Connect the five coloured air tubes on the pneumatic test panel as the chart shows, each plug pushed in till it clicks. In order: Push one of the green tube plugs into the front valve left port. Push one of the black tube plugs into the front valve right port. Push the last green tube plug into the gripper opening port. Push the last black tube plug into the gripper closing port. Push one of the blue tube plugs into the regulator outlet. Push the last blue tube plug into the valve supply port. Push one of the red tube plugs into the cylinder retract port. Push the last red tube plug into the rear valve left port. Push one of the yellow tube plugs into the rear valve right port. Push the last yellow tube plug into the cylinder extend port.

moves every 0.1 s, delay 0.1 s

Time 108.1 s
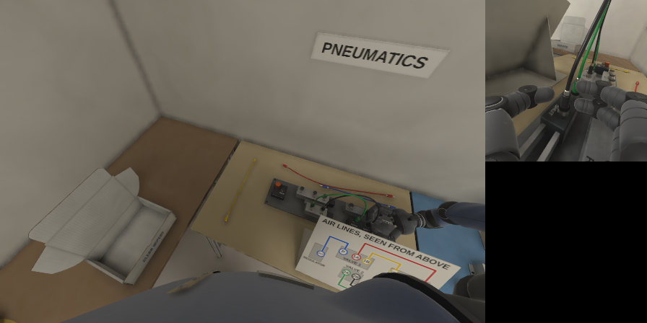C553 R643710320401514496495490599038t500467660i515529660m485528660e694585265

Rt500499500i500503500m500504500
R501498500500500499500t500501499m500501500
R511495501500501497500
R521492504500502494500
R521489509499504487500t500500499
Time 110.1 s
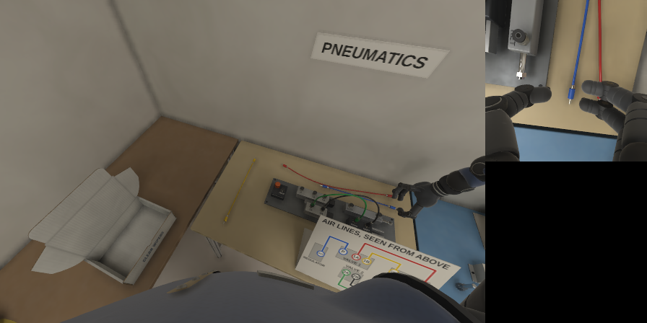C553 R691715346486599506531499595042t500467658i515532660m485532660e699562253

R509506503491508479500
R504513502493506483500
R500511501495504490500
hold
R498500499
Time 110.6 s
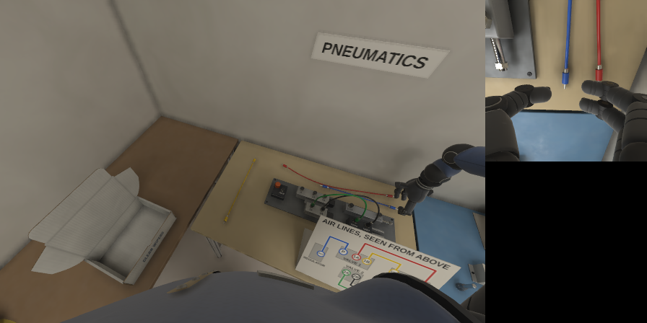C553 R695718347510599496540500592042t500467658i515532660m485532660e697566264

hold
hold
hold
R495508500t500506500i500495500m500495500
R492516501500499499500
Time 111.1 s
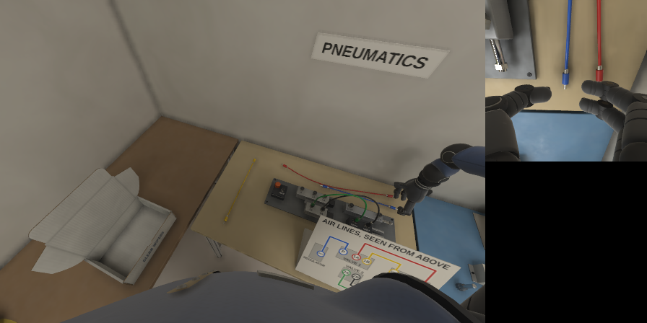C553 R695719348510599496540500592042t500467658i515532660m485532660e697567264

R492519502i500495500m500495500
R495516501t500503500i500495500m500495500
R497513499
R499511498t500502500
R501511498t500501499i500497499m500497499
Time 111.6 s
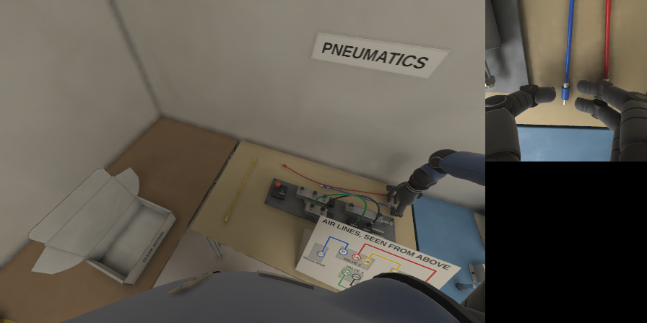C553 R693729348511599495539500592027t500474658i515524660m485524660e695571269

R500510499t500501500i500499500m500499500
R499505499t500502499i500498499m500498499
R499501499t500500501i500501501m500501500
Ri500503502
Ri500503503
hold
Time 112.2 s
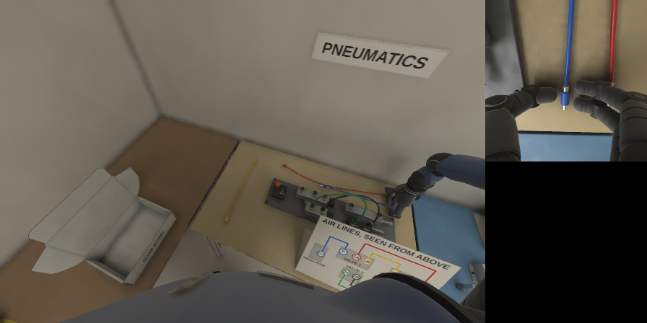C553 R693732348511599496539500592024t500476658i515522658m485523659e695573270

Ri500504503
hold
R499501498i500505504
hold
Rt500498501i500506504
hold
Rt500503501i500500503m500497500
Rt500505501i500497502m500496501
hold
Rt500504500i500496501m500495500
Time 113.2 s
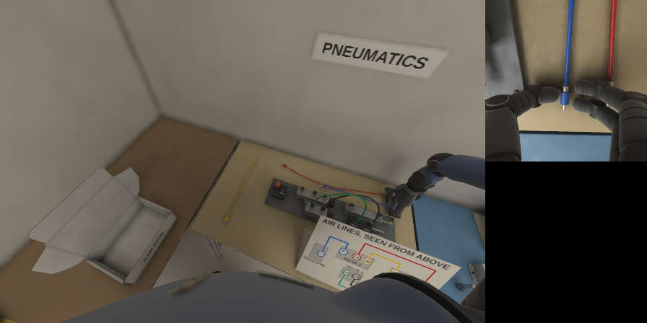C553 R693732349510599496539499592017t500480659i515519659m485520660e695573270

Rt500503500i500496501m500495500
Rm500495500
Rt500503501i500497502m500495500
Ri500497502m500499500
Rt500498501i500497502
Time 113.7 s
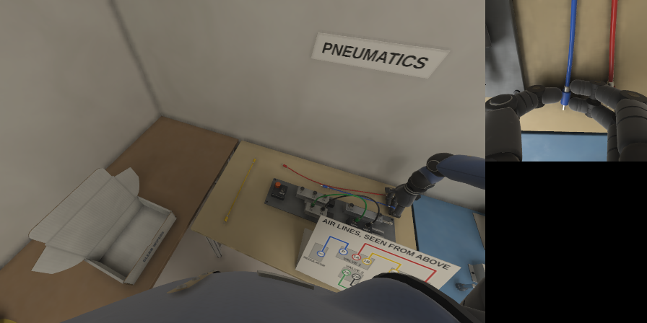C553 R693732348511599496539500592009t500483658i515515659m485515661e695573270

Rt500502498i500499500m500496498
R499499498t500508495i500495497m500491495
R498496498t500514491i500491495m500487493
R498493498t500515491i500489495m500486493
R499490499t500515492
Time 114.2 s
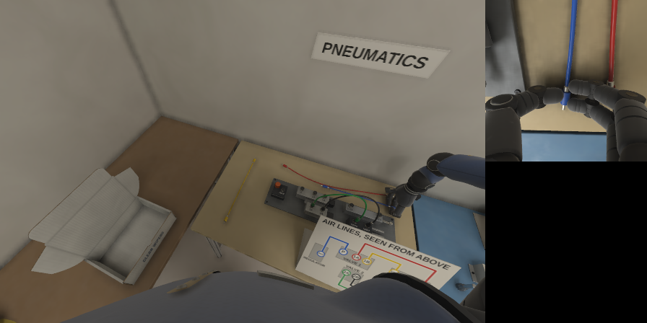C553 R693731348511599496539500592005t500485657i515512658m485512659e695572270

R499488499t500512494i500492497m500489495
R499488499t500511494i500493497m500490495e500496503
R499487499i500492497m500489495
R499487500i500492496
R499491499
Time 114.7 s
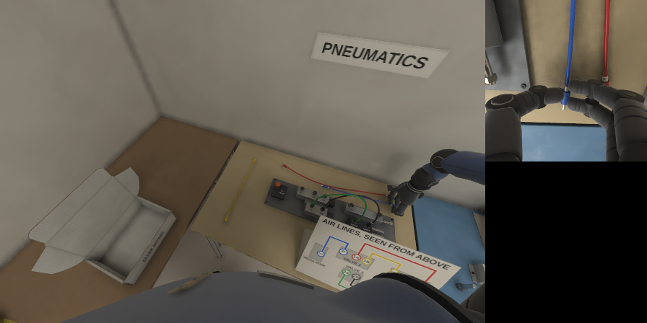C553 R693726348511599496539500592004t500485658i515512659m485512660e696570268

hold
R499498499
hold
R499495499501499502500
R497481499504498510500
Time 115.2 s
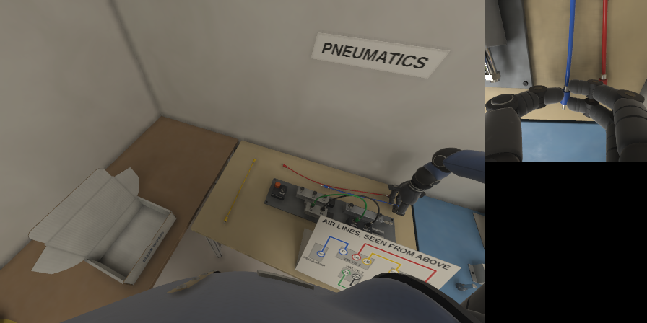C553 R693724348510599496539500592004t500485658i515512659m485512660e696569267

R495466499508498519500t500512493i500491496m500488494
R495458499510497524500
R493457500510496526500t500514492i500490495m500487493
R488459503510496526500t500516491i500489494m500486493
R485460506510496526500t500517490i500488494m500485492
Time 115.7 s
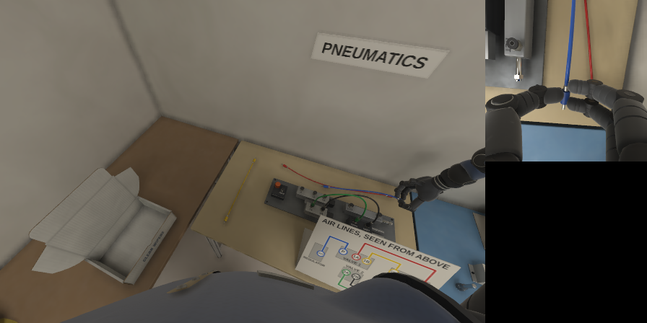C553 R689708349476597509534500594004t500485658i515511659m485512660e699562253

R481463507510495527500
R477463509509495527500t500517489i500488493m500484491
R473465509509495526500
R471468510508495524500
R467473511507495522500
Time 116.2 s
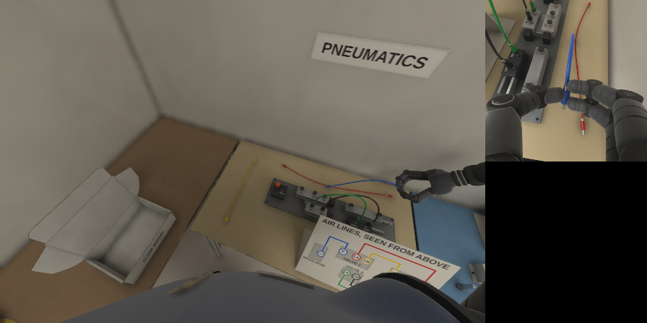C553 R675688355433572519526499597004t500485659i515511659m485512661e700559247

R462477513506495520500
R456482514505495517500
R453485514504495515500
R450489514503495513500e495511520
R447492515503495511500e495511522
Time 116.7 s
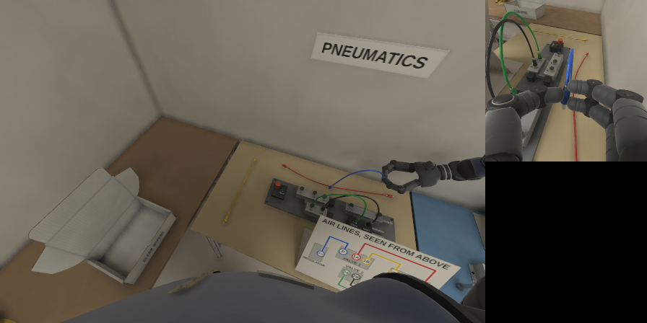C553 R655680361416551517519498598004t500485659i515511659m485512661e699563252

R446493516503496510500
R445494516502496509500
R446495514502496509500
R445496513502496508500t500516490i500489494m500485492
R445498510502496507500t500513492i500491495m500487493
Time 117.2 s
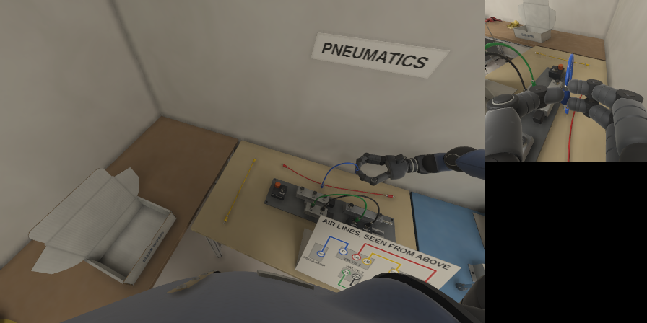C553 R625677370407534511510497599004t500485659i515511659m485512661e697571264

R445499509502496507500m500488494
R445502506501496506500t500514491i500490495m500486493e491519523
R444504503501496505500t500516490i500489494m500485492e490518521
R444505501501497505500t500517489i500487493m500484491e490519520
R445508499501497504500t500516490i500489494m500485492
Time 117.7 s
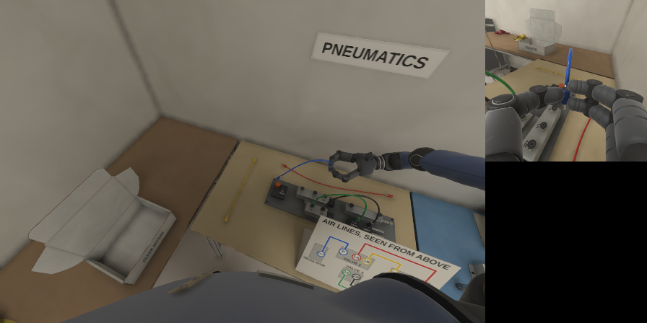C553 R596679373403525504503496600004t500485659i515511659m485512661e692580274

R445509497501497504500t500517489i500487493m500484491
R446510497501498503500
R449514494501498503500
R455518493501499503500t500516490i500489494m500485492e487524516
R460524491500500503500t500515490
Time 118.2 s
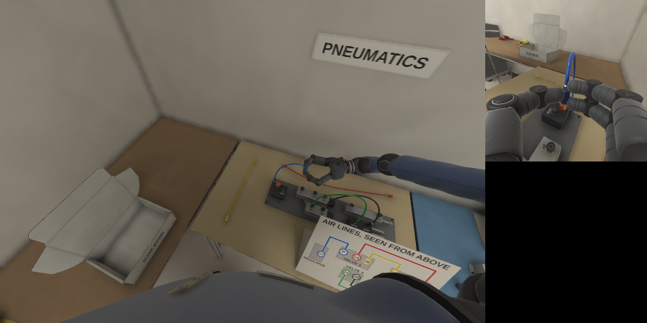C553 R570685371402519499498494600004t500485659i515511660m485512661e686592283

R465527490500500503500t500514492i500491495m500487493
R470529489500500503500t500515490i500489494m500486492
R475528491t500515491m500486493
R484524494500501501500t500513492i500491495m500488493
R493518497t500514492m500487493
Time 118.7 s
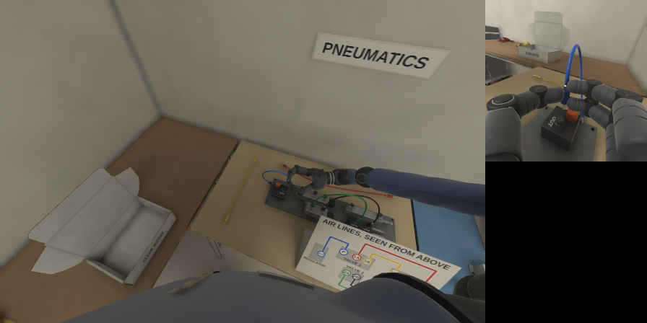C553 R556698367401514499498495600004t500485659i515511660m485512661e680603287

R498510498t500513492
hold
R499499499
R499499499
hold
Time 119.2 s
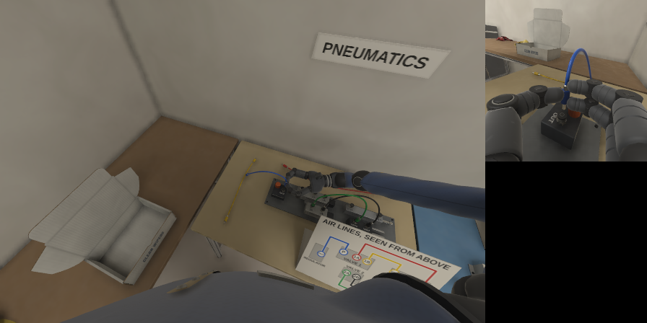C553 R555703366401514500499495600004t500485659i515511660m485512661e678606288

R499499499501500500500
R499498499
R499500499500500500500
R499503499
R499506498499500500500
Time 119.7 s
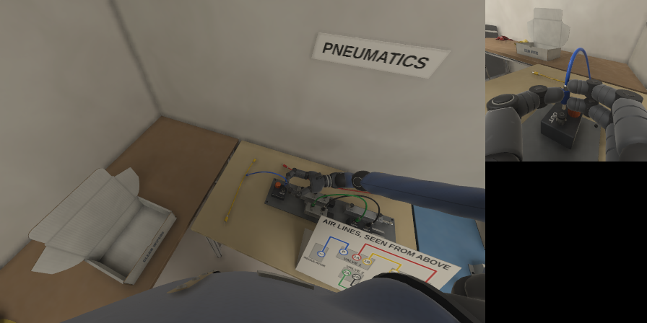C553 R555703366401514500499494600004t500485659i515511660m485512661e678607288

R499506498e497502504
R498505499499500500500
R496505499
R495504499
R495503499
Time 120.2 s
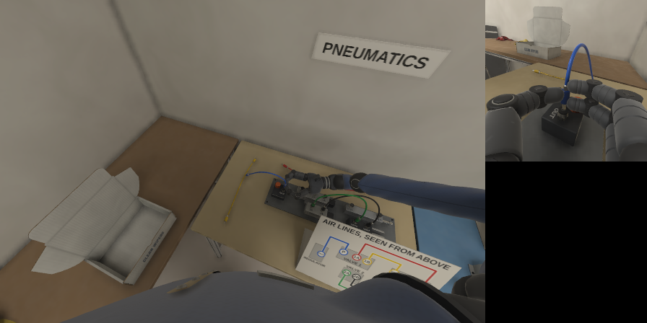C553 R555707366401514500499496600004t500485659i515511660m485512661e677608289

R496502499
R497501499
R498501500
R499503499
R500504499
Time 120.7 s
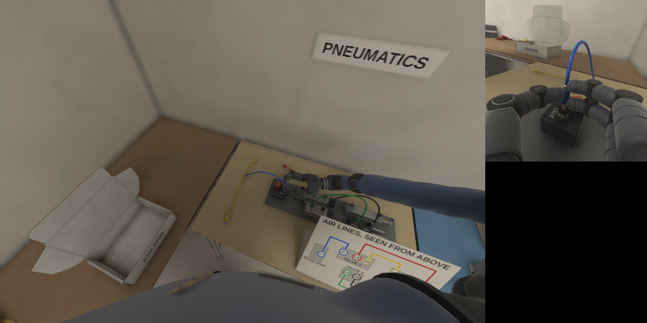C553 R554708366401514500499496600004t500485659i515511660m485512661e676610290

R501505499t500514491
R501503499
Rt500515490i500489494m500486492
Rt500517489i500488493m500484491
Ri500487493
hold
Rt500516490i500489494m500486492
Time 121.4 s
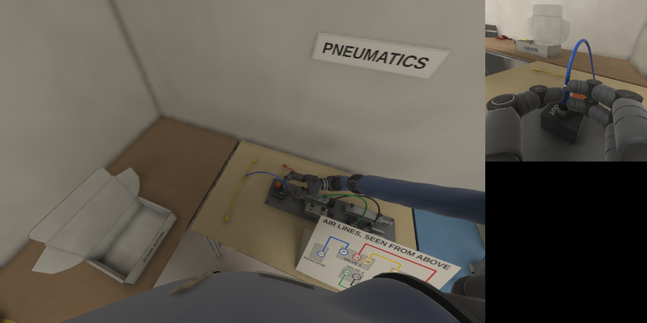C553 R554710366401514500499496600003t500485659i515511660m485512661e676610291

R500499499t500507494i500497497m500495495
R499498499t500497499i500506500m500505498
R497496499t500493500i500509500m500508499
R495495499t500492501i500509501m500508500
R494494499t500495500
R495495499499500500500t500499499i500502500m500502500
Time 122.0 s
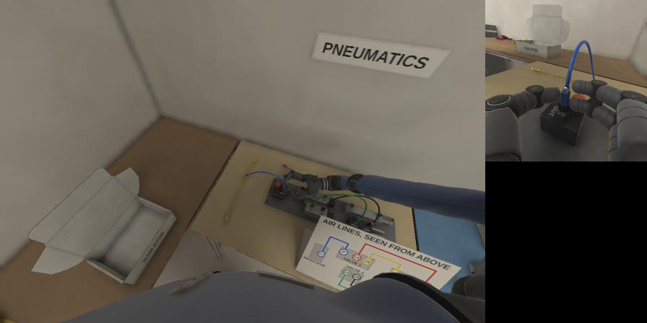C553 R553709366401514500499496600019t500478659i515520660m485520660e676610290

hold
hold
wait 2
Rt500505500i500496500m500496500
Ri500495500m500495500
Rt500505500m500495500
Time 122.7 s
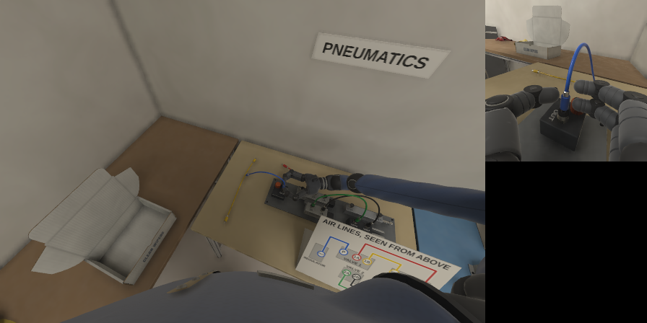C553 R552708366401514500499497600015t500481658i515519660m485519660e676610290

Rt500503500i500495500m500495500
Rt500498500i500495500m500495500
Ri500495500m500500499
Ri500495500m500501499
Ri500495500
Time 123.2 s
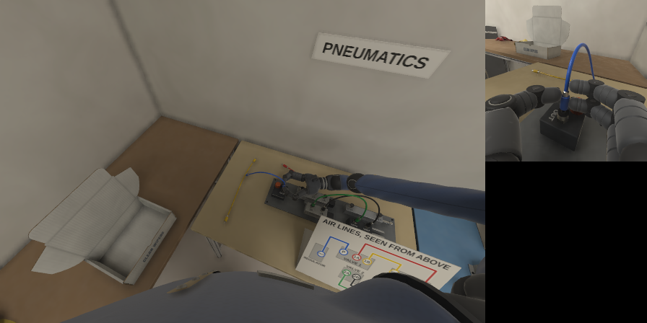C553 R553708366401514500499497600010t500481659i515513660m485515661e676610290

Ri500495500
Ri500494499
Ri500494499
Rt500502500i500499499
Rt500509497i500494496m500495498
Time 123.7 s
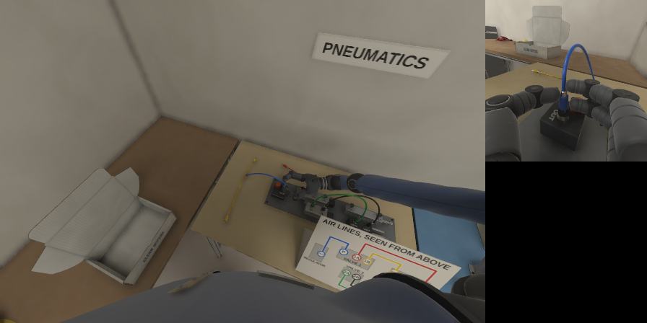C553 R553708366401514500499497600009t500480659i515508661m485516660e676610290

Rt500515493i500489493m500490495
R499500499t500518490i500486491m500487494
R499501500i500486492m500488494
R500503500i500486492
R500505501
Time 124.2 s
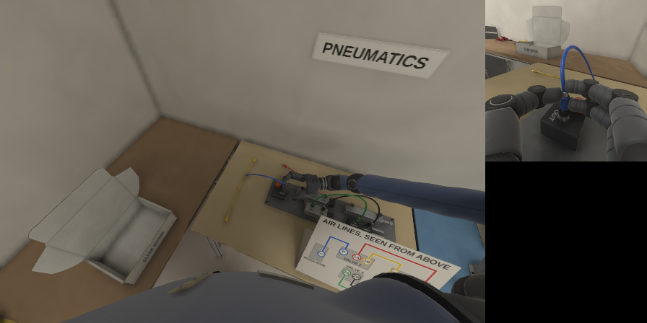C553 R552708366401514500499497600003t500484658i515506660m485513659e676610291

R499506500t500516491m500488494
R499507498
R499508498
R499507499
hold
